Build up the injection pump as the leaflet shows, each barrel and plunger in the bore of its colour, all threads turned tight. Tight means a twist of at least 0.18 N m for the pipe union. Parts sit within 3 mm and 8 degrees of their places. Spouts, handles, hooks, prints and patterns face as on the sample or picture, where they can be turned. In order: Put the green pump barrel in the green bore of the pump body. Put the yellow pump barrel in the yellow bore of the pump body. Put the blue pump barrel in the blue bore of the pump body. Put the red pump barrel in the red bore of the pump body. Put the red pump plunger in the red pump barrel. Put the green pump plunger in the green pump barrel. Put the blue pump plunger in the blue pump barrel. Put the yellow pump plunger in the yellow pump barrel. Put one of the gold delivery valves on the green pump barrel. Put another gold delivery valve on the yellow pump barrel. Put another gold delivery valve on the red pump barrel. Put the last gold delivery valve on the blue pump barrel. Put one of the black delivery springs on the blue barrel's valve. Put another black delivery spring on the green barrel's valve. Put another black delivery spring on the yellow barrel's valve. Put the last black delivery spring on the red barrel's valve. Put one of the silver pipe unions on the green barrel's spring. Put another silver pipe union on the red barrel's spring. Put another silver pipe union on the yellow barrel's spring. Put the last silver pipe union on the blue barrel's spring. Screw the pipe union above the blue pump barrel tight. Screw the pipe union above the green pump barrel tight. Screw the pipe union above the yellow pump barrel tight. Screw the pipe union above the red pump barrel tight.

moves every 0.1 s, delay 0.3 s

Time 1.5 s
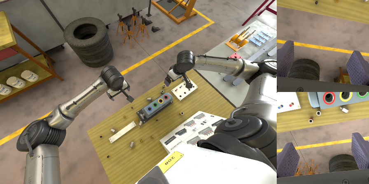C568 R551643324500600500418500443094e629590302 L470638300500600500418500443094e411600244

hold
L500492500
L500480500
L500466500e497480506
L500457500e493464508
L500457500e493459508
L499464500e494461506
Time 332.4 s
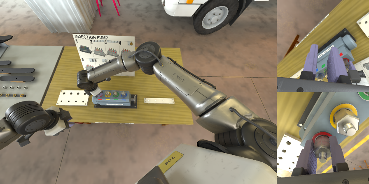C568 R431656307500600501561500421026e508583316 L417622257500600500445500583020e373556191

R499500500499556501500
R499500500499556501500e502500501
R499500500499556501500
R499500500499556501500
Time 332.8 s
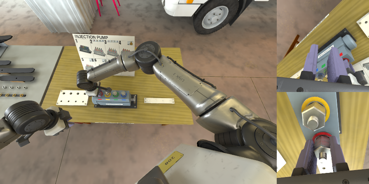C568 R431656307501600500487500401026e508583316 L417622257500600500445500583020e373555191

R499500500500556501500e500501500
R499500500500556501500
R500500500500556501500
R500500500500556501500e500501501
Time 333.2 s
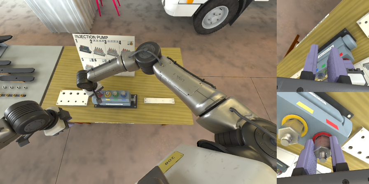C568 R431656307501600500420501440026e508583316 L417621257500600500445500583020e373555191

R500500500500556501500
R500500500500556501500
R500500500500552501500e501500501
R500500500500534501500
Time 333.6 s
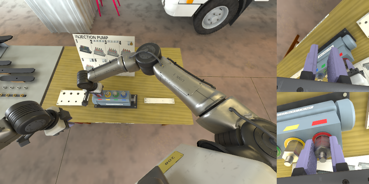C568 R431656307501600500401501514026e508584316 L417622257500600500445500583020e373556191

hold
hold
hold
R500500500500500501512
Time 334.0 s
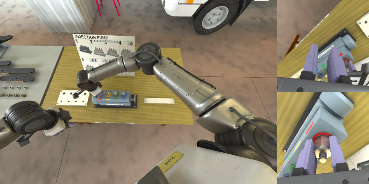C568 R431656307500600500432501573026e508584316 L417622257500600500445500583020e373556191

R500500500500499501500
R500500500500495501500
R500500500500489501500
R500500500500472500500
R500500500500455500500e499498500
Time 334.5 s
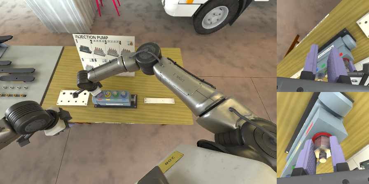C568 R431656307500600500433500574031e508584316 L417622257500600500445500583020e373556191

R500500500500446500500
R500500501500444501500
R500500500500444500500e501498500
R500500500501444500500
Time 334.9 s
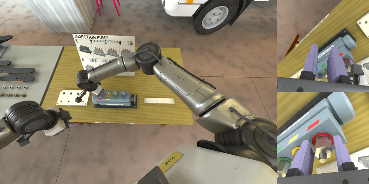C568 R431656307500600500407500536038e508584316 L417622257500600500445500583020e373555191

R499499500501444500500
R500500500500444500500e500499500
R500500500500444500500
R500500500500444500500
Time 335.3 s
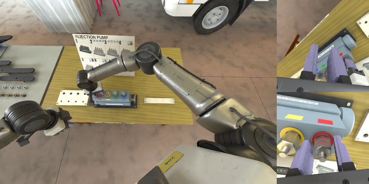C568 R431656307500600500409500459038e508583316 L417622257500600500445500583020e373556191

R500500500500444500500e500498500
R500500500500444500500
R500500500500444501500
R500500500500444501500e501498501
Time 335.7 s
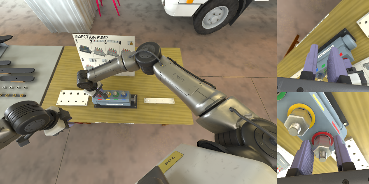C568 R431656307500600500465500406038e508583316 L417622257500600500445500583020e373556191

R500500500501444500500
R500500500501444500500
R500500500500444500500e500499500
R500500500500444500500
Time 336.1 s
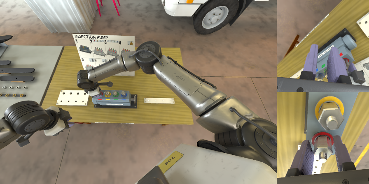C568 R431656307500600500542500409038e508583316 L417622257500600500445500583020e373555191

R500499500500444500500
R500500500500444500500e501499500
R500500500500444500500
R499500500501444501500
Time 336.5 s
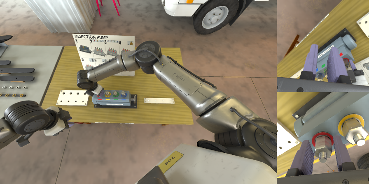C568 R431656307500600500594500466038e508582316 L417621257500600500445500583020e373555191

R499500500500444501500e500499500
R500500500500444500500
R500500500500444500500
R500500500500448500500e500499500
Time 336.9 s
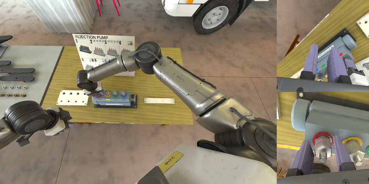C568 R431656307500600500590500544038e508583316 L417622257500600500445500583020e373556191

R501500500500466500500
hold
hold
R500500500500500500500
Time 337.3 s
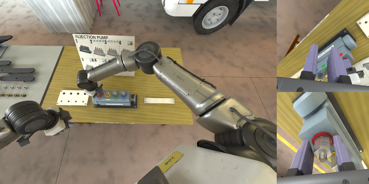C568 R431656307500600499536500593038e508583316 L417622257500600500445500583020e373556191

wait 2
R500501500500500501462
R500501500501501501500
R500501500501504500500
R500500500500510500500
R500500500499528500500
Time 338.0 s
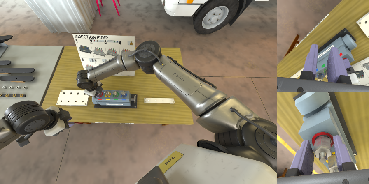C568 R431656307499600500531501595038e508582316 L417622257500600500445500583020e373556191

R500500500500545500500e501499500
R500500500499554500500
R500500500499556500500e500499500
R500500500499556500500
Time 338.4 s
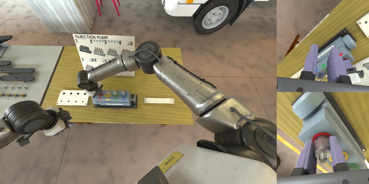C568 R431656307500600500548500588026e508583316 L417622257500600500445500583020e373556191

R500500500499556501500
R500500500499556501500e502500501
R500500500499557501500
R500500500499557501500
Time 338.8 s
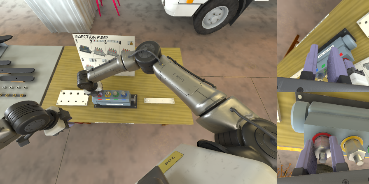C568 R431656307500600501598500519026e508582316 L417622257500600500445500583020e373556191

R500500500499556501500e502501501
R500500500499556501500
R499500500499556501500
R499500500499557502500e501500501
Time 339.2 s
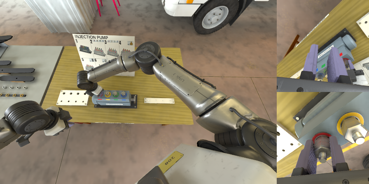C568 R431656307501600501582500443026e508583316 L417622257500600500445500583020e373556191

R499500500500557502500
R499500500500556501500
R499500500500556501500e503501501
R499500500500556501500
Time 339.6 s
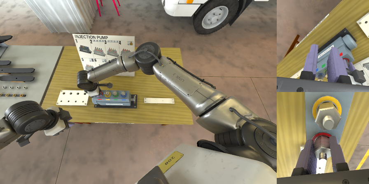C568 R431657307501600500517500401026e508584316 L417622257500600500445500583020e373556191

R499500500500556501500
R499500500500556501500e503500501
R499500500500557501500
R499500500500557501500
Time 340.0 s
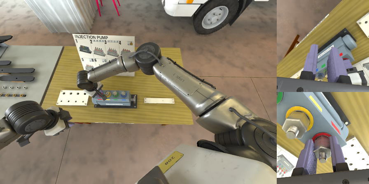C568 R431657307501600500442500419026e508584316 L417622257500600500445500583020e373556191

R500500500500556501500e501500501
R500500500500556501500
R500500500500556501500
R500500500500557501500e502501501
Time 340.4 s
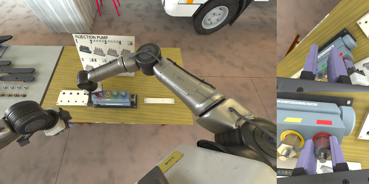C568 R431657307501600500403501476026e508585316 L417622257500600500445500583020e373556191

R500500500500553501500
R500500500500534501500
R500500500500514501500
hold
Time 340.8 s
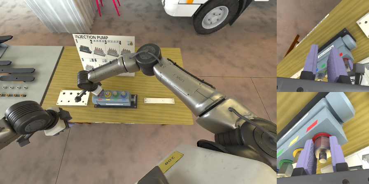C568 R431657307500600500420500560026e508585316 L417622257500600500445500583020e373556191

hold
R500500500500499501512
R500500500500498501500
R500500500500495501500
R500500500500489501500
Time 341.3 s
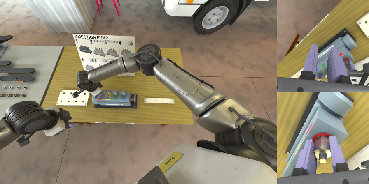C568 R431657307500600500435500576026e508586316 L417622257500600500445500583020e373556191

R500500500500473501500
R500500500501457501500e500496501
R500500500501448500500
R500499500501446500500
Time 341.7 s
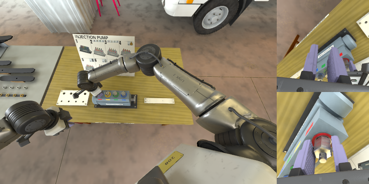C568 R431657307500600500429500570036e509586316 L417622257500600500445500583020e373556191

R500500500500446500500e499498500
R500500500500446500500
R499500501500446500500
R500500500500446500500
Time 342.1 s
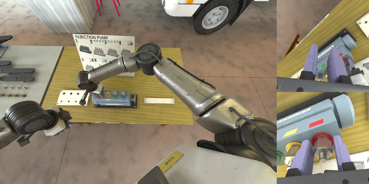C568 R431657307500600501402500521038e509585316 L417622257500600500445500583020e373556191

R500500500501446500500e499497500
R500500500501446500500
R500500500501446500500
R500500500501446500500e499499500
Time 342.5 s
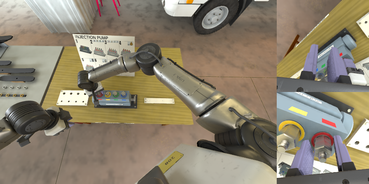C568 R431657307499600500415499447038e509585316 L417622257500600500445500583020e373556191

R500500500501446500500
R500500500500446499500
R500500500500445499500e498498499
R500500499500449500500
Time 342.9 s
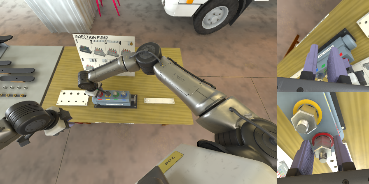C568 R431657307499600500485500401038e508584316 L417622257500600500445500583020e373556191

R500500500501467500500
R500500500500487500500
R500500500
hold
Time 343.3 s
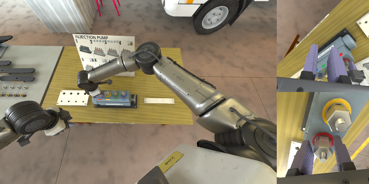C568 R431657307500600500557500418038e508583316 L417622257500600500445500583020e373556191

R500500500500500500462
hold
hold
R500500500500503500500
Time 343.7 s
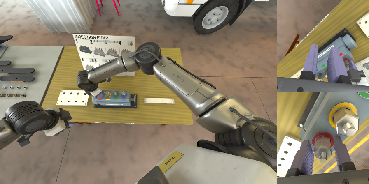C568 R431657307500600500566500425038e508584316 L417622257500600500445500583020e373556191

R501500500500509500500
R501500500500526500500
R500500500500543500500e499499500
R500500500500552500500
R500500500500554500500
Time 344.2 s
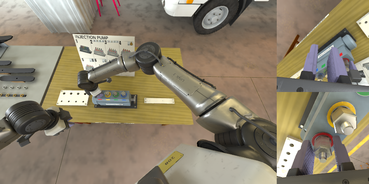C568 R431657307500600500559500419031e508584316 L417622257500600500445500583020e373556191

R500500500500554500500e500500500
R500500500500554500500
R500500500500554500500
R500500500500554500500e501500500
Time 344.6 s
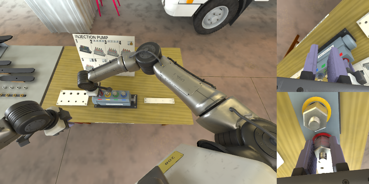C568 R431657307500600500491500400026e508584316 L417622257500600500445500583020e373556191

R500500500499555500500
R500500500499551500500
R500500500500533500500
hold
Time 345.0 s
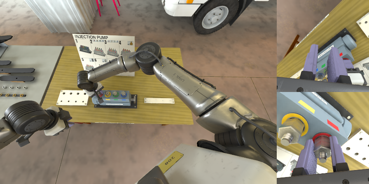C568 R431657307500600501424501435026e508584316 L417622257500600500445500583020e373556191

hold
hold
R500500501500516501500e501497501
R500500501500529501500
